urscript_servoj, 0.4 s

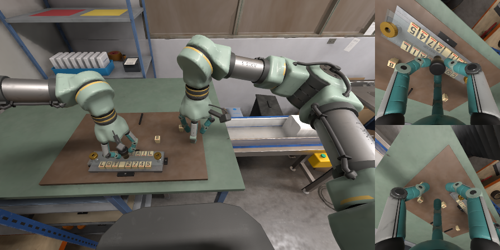R joints 94 21 -79 108 -127 126 115, 435 -48 1064, 0 0 -100, -32 95 0, 38, tips 0 -27 146, 23 14 147, -23 13 147. L joints 110 44 -113 120 -109 90 -162, 428 204 999, 0 0 -100, -89 46 0, 31, tips 0 24 147, 21 -12 147, -20 -11 147. Torso joints 393. Base. Head -3 45. Camera 108 -4 1430, 70 -4 -71, -6 -100 0
servoj([1.6369, 0.3665, -1.3734, 1.8850, -2.2199, 2.1952, 2.0102]) # right
rq_move(187) # right
set_thumb([0.000, -0.027, 0.146]) # right
set_index([0.023, 0.014, 0.147]) # right
set_middle([-0.023, 0.013, 0.147]) # right
servoj([1.9175, 0.7686, -1.9671, 2.0897, -1.8986, 1.5757, -2.8332]) # left
rq_move(199) # left
set_thumb([0.000, 0.024, 0.147]) # left
set_index([0.021, -0.012, 0.147]) # left
set_middle([-0.020, -0.011, 0.147]) # left
set_torso([0.393])
set_base([0.000, 0.000, 0.0000])
set_head([-0.0598, 0.7821])

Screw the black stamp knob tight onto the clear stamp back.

set_thumb([0.000, -0.026, 0.146]) # right
set_middle([-0.023, 0.014, 0.147]) # right
servoj([1.8631, 0.7816, -1.8926, 2.0935, -1.9470, 1.6420, -2.1305]) # left
rq_move(182) # left
set_thumb([0.000, 0.028, 0.147]) # left
set_index([0.025, -0.014, 0.147]) # left
set_middle([-0.023, -0.013, 0.147]) # left
set_base([0.000, 0.000, 0.0003])
